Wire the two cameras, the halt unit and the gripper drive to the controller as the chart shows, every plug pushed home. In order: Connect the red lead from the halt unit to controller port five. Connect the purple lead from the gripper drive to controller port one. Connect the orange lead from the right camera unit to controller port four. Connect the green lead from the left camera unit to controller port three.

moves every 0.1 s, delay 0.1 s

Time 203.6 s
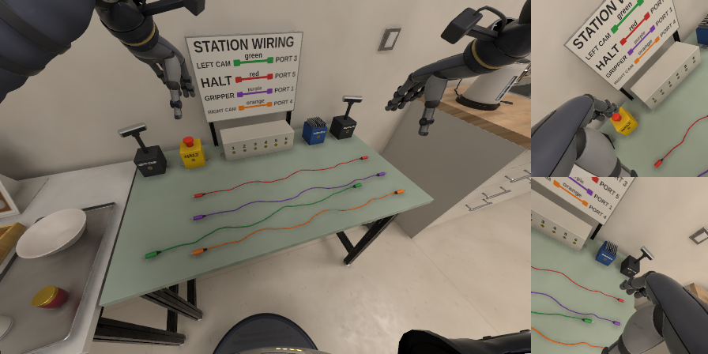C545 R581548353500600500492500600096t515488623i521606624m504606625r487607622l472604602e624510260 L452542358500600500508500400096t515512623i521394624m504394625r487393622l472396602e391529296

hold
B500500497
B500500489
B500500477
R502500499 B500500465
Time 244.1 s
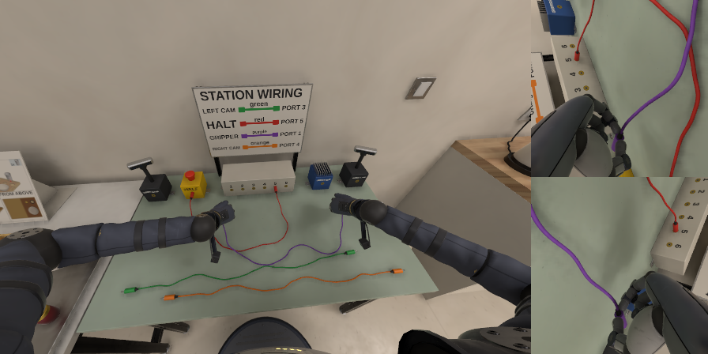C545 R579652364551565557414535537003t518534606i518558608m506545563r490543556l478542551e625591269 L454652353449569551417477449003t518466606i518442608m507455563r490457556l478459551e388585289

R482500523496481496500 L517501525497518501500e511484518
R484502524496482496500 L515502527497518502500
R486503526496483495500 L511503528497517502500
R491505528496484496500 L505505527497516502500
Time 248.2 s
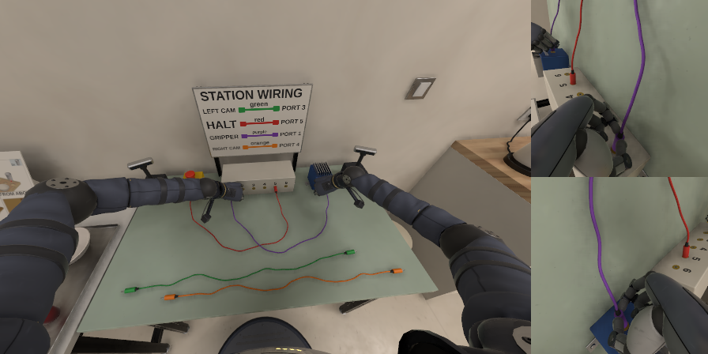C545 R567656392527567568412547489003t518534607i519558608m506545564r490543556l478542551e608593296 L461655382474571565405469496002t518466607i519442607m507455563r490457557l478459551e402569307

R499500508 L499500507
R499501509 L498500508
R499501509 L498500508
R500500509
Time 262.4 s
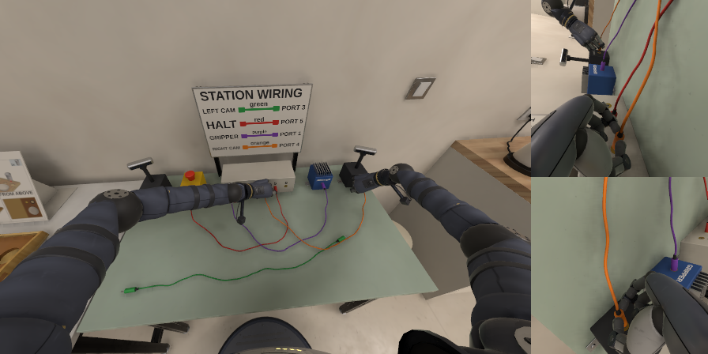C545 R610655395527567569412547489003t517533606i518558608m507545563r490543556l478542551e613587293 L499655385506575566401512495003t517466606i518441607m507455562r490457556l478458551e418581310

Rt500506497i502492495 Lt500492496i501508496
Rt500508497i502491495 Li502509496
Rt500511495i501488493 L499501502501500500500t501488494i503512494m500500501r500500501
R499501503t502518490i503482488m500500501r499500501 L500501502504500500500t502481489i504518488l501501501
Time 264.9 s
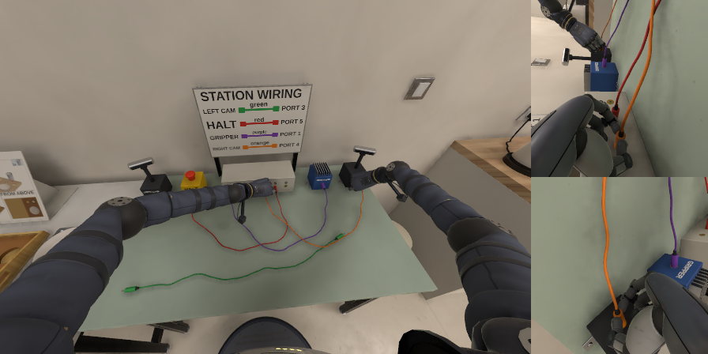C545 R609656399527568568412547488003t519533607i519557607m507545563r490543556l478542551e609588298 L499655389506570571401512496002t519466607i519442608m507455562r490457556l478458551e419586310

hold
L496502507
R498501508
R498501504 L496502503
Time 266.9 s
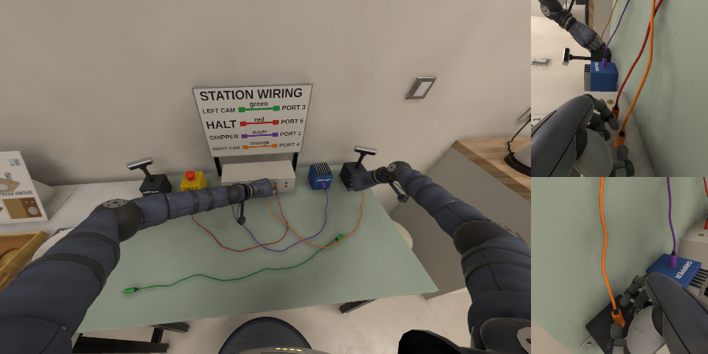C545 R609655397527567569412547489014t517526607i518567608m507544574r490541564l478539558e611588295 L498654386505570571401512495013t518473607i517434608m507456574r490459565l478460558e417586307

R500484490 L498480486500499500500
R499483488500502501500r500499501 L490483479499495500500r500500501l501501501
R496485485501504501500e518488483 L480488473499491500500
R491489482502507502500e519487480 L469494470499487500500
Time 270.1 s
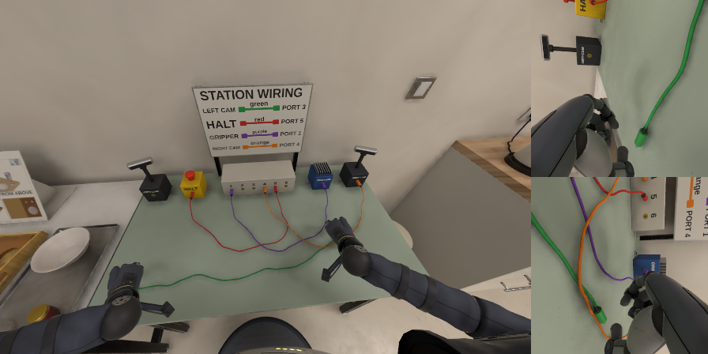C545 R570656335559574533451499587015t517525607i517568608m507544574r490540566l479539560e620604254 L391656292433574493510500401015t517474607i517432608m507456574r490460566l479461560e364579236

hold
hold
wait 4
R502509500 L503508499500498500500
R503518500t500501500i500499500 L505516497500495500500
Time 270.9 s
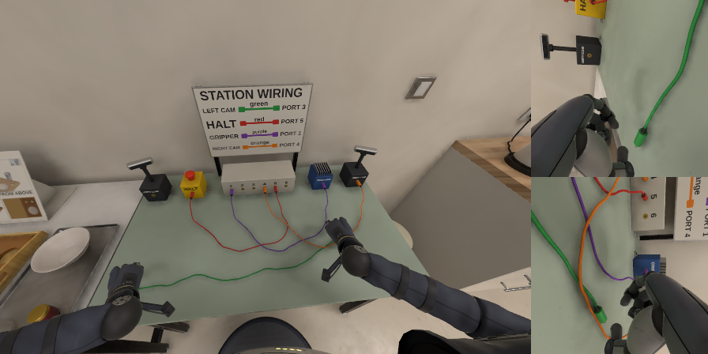C545 R570656335559574533451499587015t517525607i517568608m507544574r490540566l479539560e620604254 L391656292433574493511500401015t517474607i517432608m507456574r490460566l479461560e364579236

R502519500 L505518496
R501515500 L503515498500498500500t500499500
R500512499t500503499i500497499m500500499r500500499l500500499 L500512499t500497499i500503499m500500499r500500499l500500499
R500510499t500501500i500499500m499500500r500501500l500499500 L500510500t500499500i500501500m499500500r499500500l500499500
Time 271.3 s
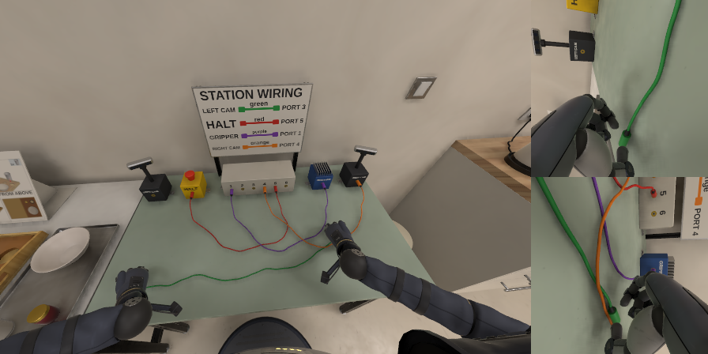C545 R571663335559574533451499587014t517526607i517568608m507544574r490540566l479539560e618606253 L393662290433574489516500401015t517474607i517432608m507456574r490460566l479461560e367586237

R500506500 L500506500t500497499i500503499m500500499r500500499l500500499
Rm500500501 Lt500501500i500500501m500500501r500500501l500500501
Ri500501501
Rt501503501i500497501l500501500 Lt501498501i500503501
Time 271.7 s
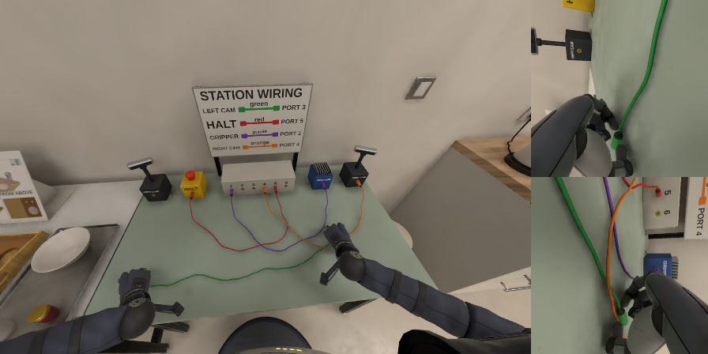C545 R571665335559574534451499587012t517528606i517566607m506543574r490541566l479538560e617607252 L393665291433574490516500401012t517473606i517434607m506456574r490460566l479461560e367588238

Rt501504501i500496501r500499500 Lt501496500i501504500
Rt501504500i501495500 Li501505500
Rt501503500i501495500 Lt501497500i501505500r500500499
Rt501502500i501495500 Lt500498500i500505500
Rt500502500i500495500 Lt500498500i500505500
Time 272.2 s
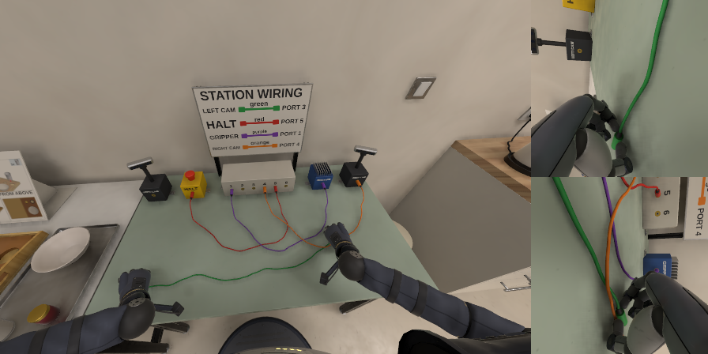C545 R571665335559574534451499587006t517531606i518562608m506543574r490540566l478539560e618607252 L393665291433574490516500401007t517469606i518438607m506456574r490460567l479461560e367587237

Rt500502500i500495500 Lt500498500i500505500
Rt501503500i499500500 Lt500501500i500500501l500500499
Rt501501499i501497499m500500499 Lt501497498i501503498m500500499r500500499
Rt501506497i501493497m500500497r500500498l501500498 Lt501493496i501507496m500500497r500500497l501500497
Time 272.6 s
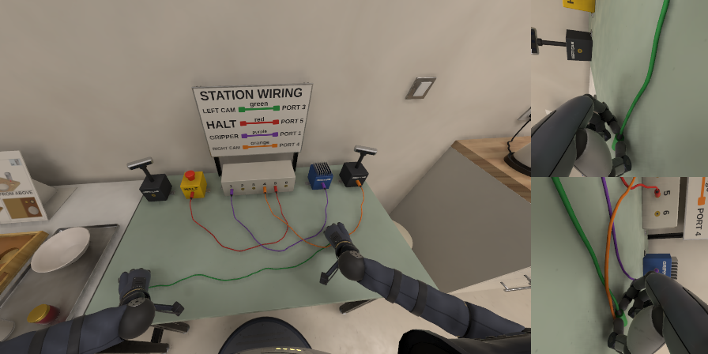C545 R571665336559574534451499587003t517533607i518559608m506543574r490540566l478539560e618607252 L393665291433574490516500401004t517468606i518441608m506456574r490460566l479461560e367587237

Rt502510495i502489495r500500497 Lt502490495i502509495
Ri502489494m500500497r500500497l501500497 Lt501491496m500500497r500500497l501499497
Rm500500497r500500497 Lt501490496i502510495m500500497r500500497l501500497
Rt501510495i502489494m500500497r500500497l501500497 Lm500500497
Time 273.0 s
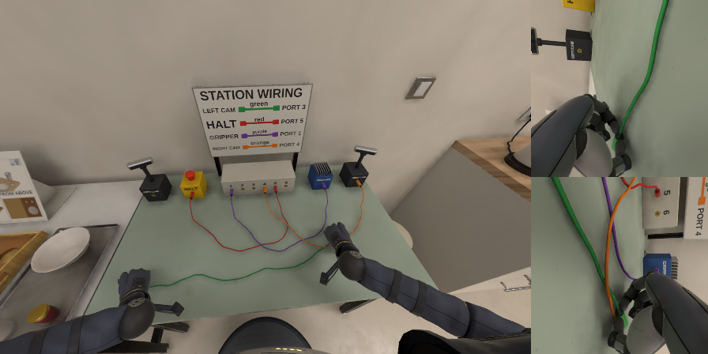C545 R571665336559574534451499587002t517534606i518558608m506543571r490540564l479539558e618607252 L393665291433574490516500401002t518466605i519441607m506456571r490460563l479461557e367587237

Rm500500497r500500497 Lm500500497r500500497l500500498
Rm500500497r500500497l500500498
Rm500500497r500501497l500500498 Li502511495m500500497r500499497l500500498
hold
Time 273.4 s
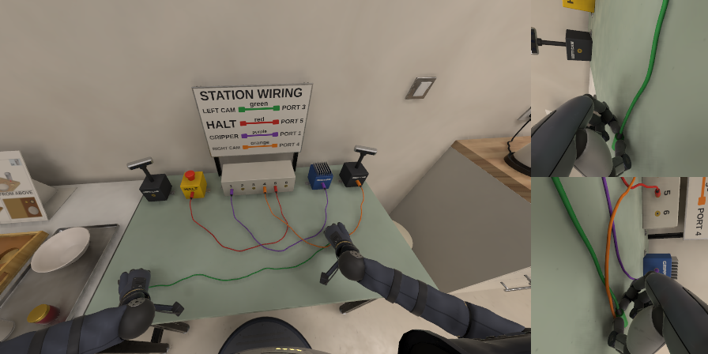C545 R571665336559574534451499587002t517534606i518558608m507544567r490539560l479540555e618607252 L393665291433574490516500401002t518466606i519441607m506456567r490460559l479460554e367587237

R500499499m500500497r500501498l500501498 L500498500m500500497l500499498e499497503
R500494499499499500500 L500493499499501500500r499499498
R500485500499495499500t501509496i502490495m500501498r499501498 L500482500498505501500t501492496i501509495m500499498
R500477500498492498500t500506497i501493497l500501499 L500473500497511502500t501495498i500506497r499499499l500499499
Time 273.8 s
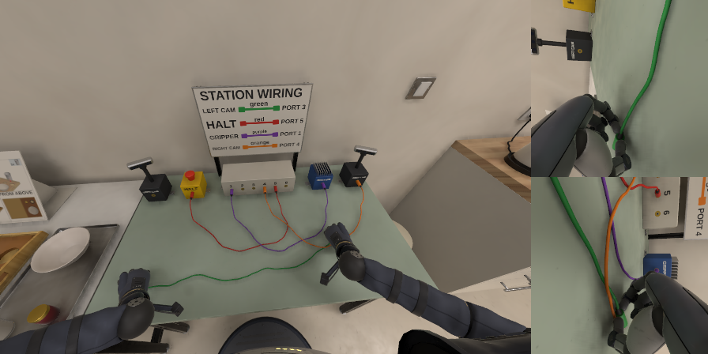C545 R571664335558574533451500587002t518534606i518558608m507544564r490541558l479540552e618606252 L393664290433574490515500401002t518466606i520442608m506456564r490459557l479460552e367586238

R496474501498488497500t500505498i501494498m500501499r500501499 L499473506496515503500t501496498i500505497m500499499r500498499
R489475503497486497500r500502499l500501499 L497479513495517504500t500496498l500499499
R477483509497485497500 L495487521495518504500
R465491514497486497500 L493494527495519503500
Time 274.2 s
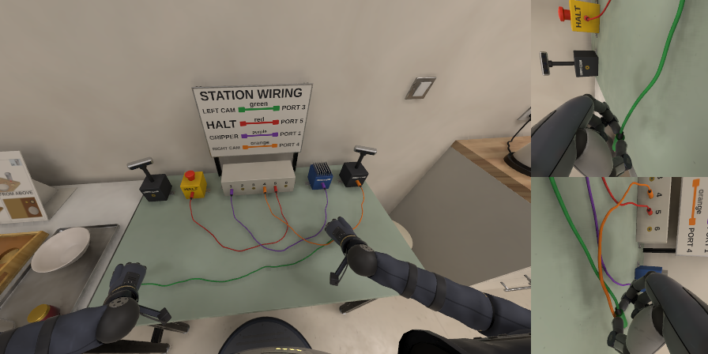C545 R569654336555573540438504578003t518533607i518558608m507545563r490542556l478541551e623598256 L392653294429571499496494400003t518466606i519442608m506455563r490457556l478458551e363576237

R458497516497487497500 L492498531495519503500t500494497i501506496
R456499516498488497500e476520527 L491500533495519503500t500493497i501507496
R456500516498488497500e475518528 L492500532495518503500t500492496i501508495
R456500517498488498500t500507496i501493496 L492500532495518503500t501491496i502509495
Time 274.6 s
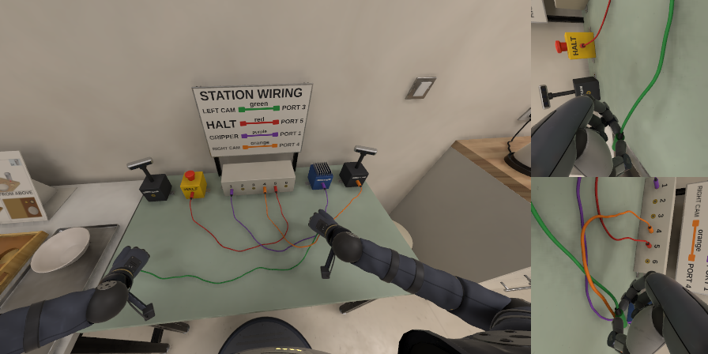C545 R553652342550572548424510564003t518533607i518558608m507545563r490543556l478542551e616605265 L389652306427567514469486406003t518466606i519442608m506455563r490457555l478458551e362571237

R456499517498488498500t501508496i502492496 L492500533495519503500t501490495i502510494
R456499517497488498500t501509496i502491495 L491500533495519503500
R456500517497488498500t501510495i502490494 L491500532495519503500t501489495i502512494
R456500517498488498500t501511495i502489494 L491500532495518503500
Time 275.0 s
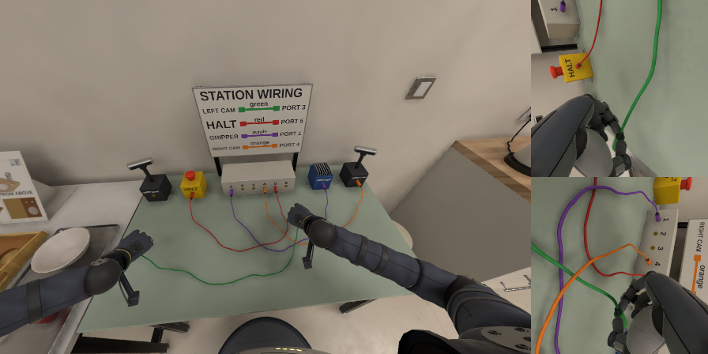C545 R533652350544572554415516550003t518533607i519558608m507545563r490543556l478542551e604612277 L385652321429565528446476419003t518466606i519442608m506455563r490457555l478458551e362569239

R456499516498487498500t501512494i502488493 L491500532495518503500
R457499516498487498500 L491500533495519503500
R457499517498488498500 L492500533495519503500
R456500517497488498500 L491500532495519503500
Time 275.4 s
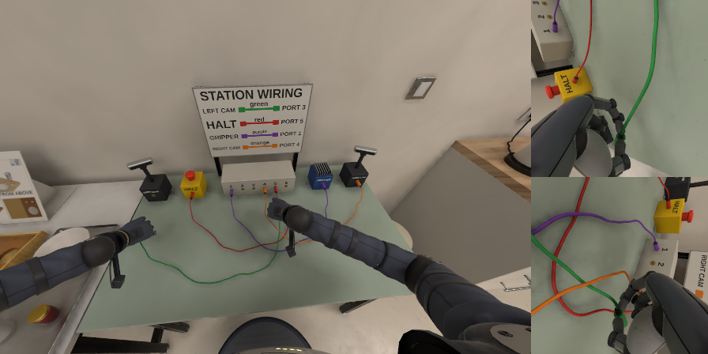C545 R515652357537572559408520533003t517534607i519558609m507545563r490543556l478542551e591614289 L382652335436564541428468438001t517466606i525444608m506455563r490457555l478458551e362570243

R456499517497488497500 L491500532495519503500
R458500518498488497500 L491500533495519503500
R464502522498486498500 L492501534495519504500t503490495i496511492
R473504525497485498500 L493503534495519504500
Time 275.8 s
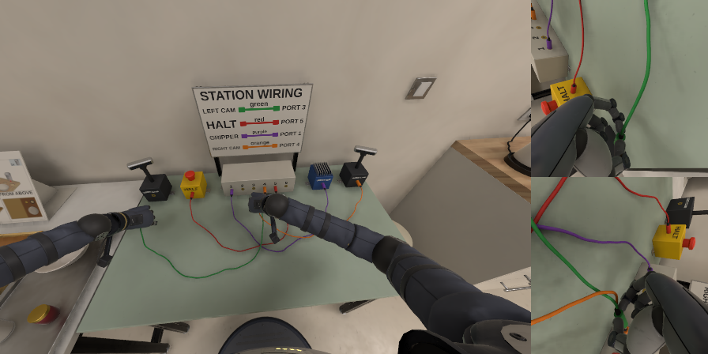C545 R496652365530573562405526515003t517533607i518558609m507545563r490543556l478542551e576612300 L378652350446565553416460462001t517465606i525443608m506455563r490457555l478458551e364571251

R485505525497486498500 L495505532495517503500e511505533
R494506523498488498500 L497506529496515502500t503493497i497509494e512507530
R499505518498491498500 L498505522497511502500t503496498i497506496
R499503512499494499500 L499504514498508502500
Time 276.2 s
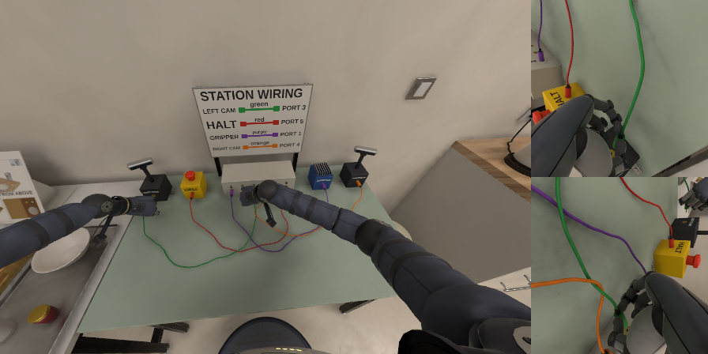C545 R488654375520574564405530495003t517533607i518558609m507545563r490543556l478542551e568606307 L376654364456567561412455486002t518466606i521443609m506455563r490457555l478458551e368573265

R500501506t501510495i502490494 L500502507499504501500i501505497
Rt501507497i501493496 Lt500494497
Rt501506497i501494497
hold
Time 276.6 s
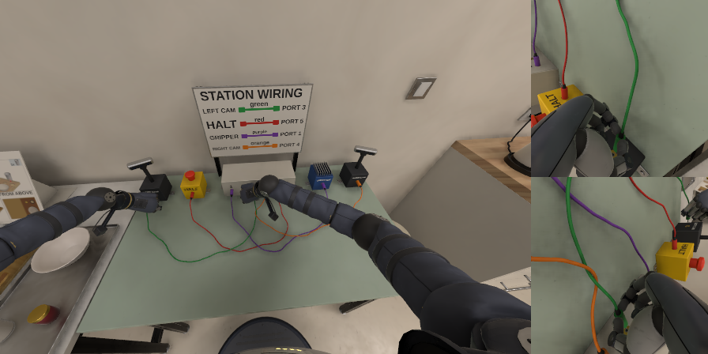C545 R487655379517575564405531490003t518533607i518558609m507545563r490543556l478542551e567604309 L376655368460567562412453494003t520467607i518443608m506455563r490457555l478458551e370575269

hold
hold
R499500502498498500500 L499499501498505500500
R499500504497496500500 L499498503497508500500
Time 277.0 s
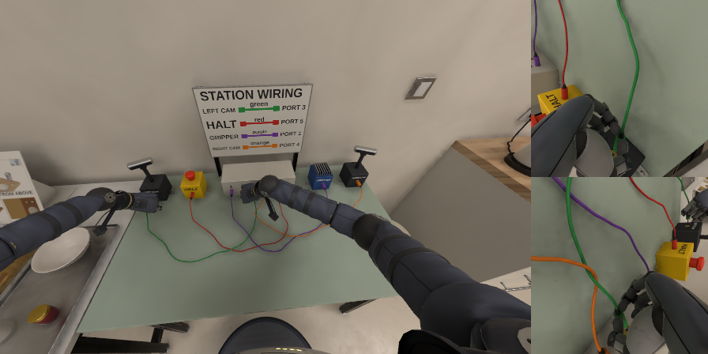C545 R487655379517575564405531490003t518533607i518558609m507545563r490543556l478542551e567604309 L376655368460567562412453493003t520467607i518443608m506455563r490457555l478458551e370575269

R499499505 L500498504497506499500t499494497
R499500504 L500499504
R499499504 L500499504500501500500
R499499503 L500500504
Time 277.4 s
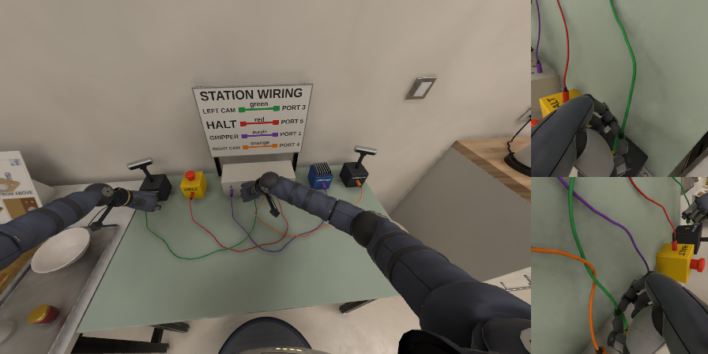C545 R487655380515576563406530486003t518533607i518558609m507545563r490543556l478542551e566603311 L376655369465570563411454502003t519467607i518443608m506455563r490457555l478458551e371576271

R499500503 L500501503
R499501504 L501501504
R500501504 L501500504
R500500504 L500499505
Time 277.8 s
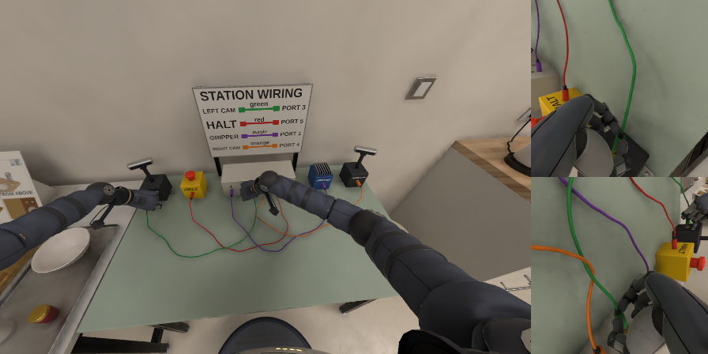C545 R486655382515576563406530486003t518533607i518558609m507545563r490543556l478542551e564602311 L376655371465569563412453502003t519467607i518442608m506455563r490457555l478458551e372577272

R500500505 L499499504
R500499505 L500499505
R500500504 Lt498493497i501506497
Rt500508497i502493496 Lt499492496i502507496
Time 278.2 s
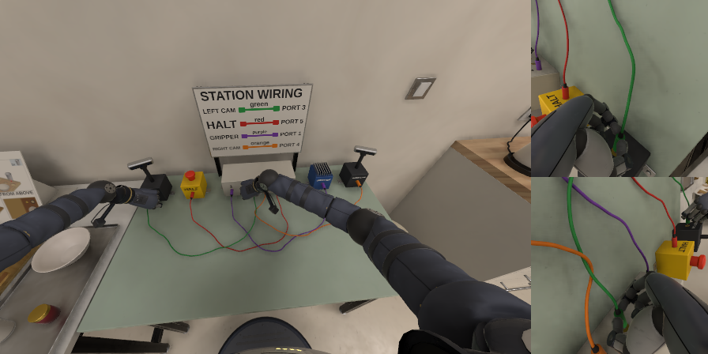C545 R486655384515576563406530486003t519533607i518558608m507545563r490543556l478542551e563602312 L376655373465569563411454502003t519467607i518442608m506455563r490457555l478458551e373577274

Rt500509496i502492495 Lt499491496i502508496
Ri501491495 Lt499490495i502510495
R500501502501499500500t500513493i502488493m500500501 Lt500487493i502513493r500500501l500500501
R501501503507497501500t501520488i503482488r500500501l500500501 L501501503t501480488i503519487m500500501
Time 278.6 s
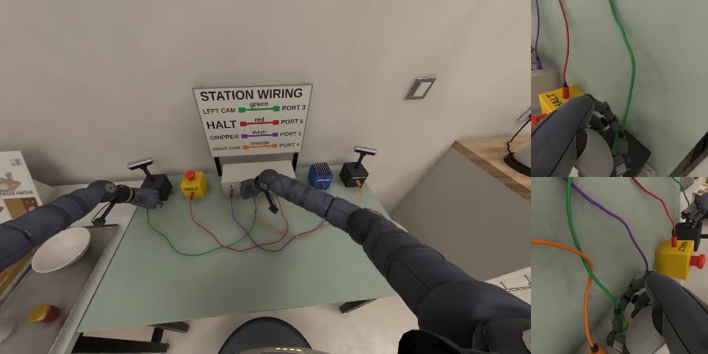C545 R486655384515576563406530486003t519533607i519557608m507545563r490543556l478542551e563602312 L375655373465569563412453502003t519467606i519442608m506455563r490457555l478458551e373577274

R501502503512496502500t501524485i502479484 L501502505t502477485i505521485
R499503504509497501500t501524485i498480485 L500501506t501476485
R499500507t503524485i502479484m500500499r500500499l501500499 L500501507m500500499r500500499
R498499507501499500500 L499501506t500476484l501500499
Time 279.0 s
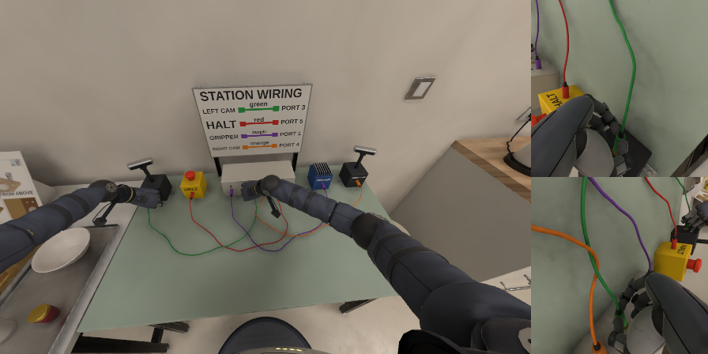C545 R486656385511569571406530486002t517534607i520557608m507545563r490543557l478542552e565604310 L375655374465569563412453502003t520467607i518443608m506455564r490457556l478458551e374578275

R499499509t503524484 L499500507
R501499509 L500500508
R502499509 L500500508
hold
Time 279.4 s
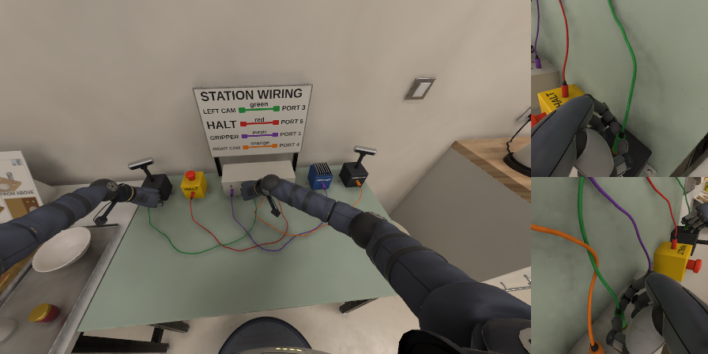C545 R486656386511569572406530485002t520534607i519557608m507545563r490543556l478542551e565603311 L375655375465569563411454503003t520466607i518442608m506455563r490457556l478458551e375578277

hold
hold
R501500508
hold
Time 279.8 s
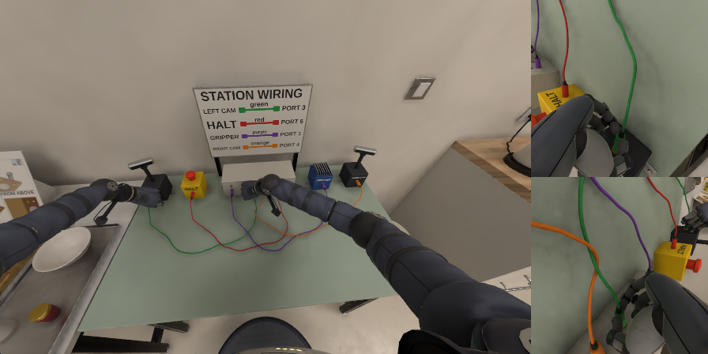C545 R486656387511569572406530485002t520534606i519557608m507545562r490543556l478542551e565603312 L376655375465569563412454503003t520466607i518442608m506455563r490457556l478458551e375578277

hold
hold
hold
L500500508
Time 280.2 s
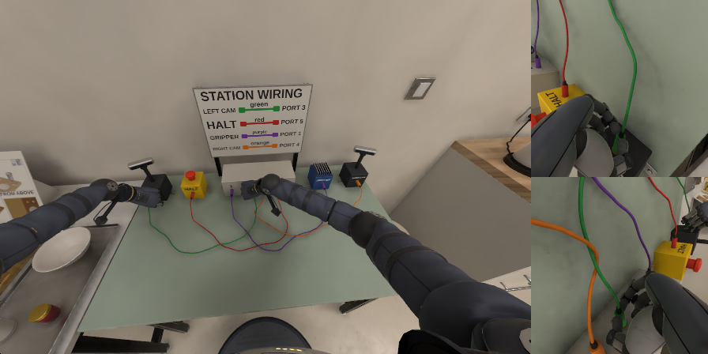C545 R486656387511569572406530485002t520534606i519557608m507545562r490543556l478542551e565603311 L376655375465570563411454503003t520466607i518442608m506455563r490457556l478458551e375578277

R501500507
R501500508 L501499509
R502500509 L500499510
R502500510 L500500511
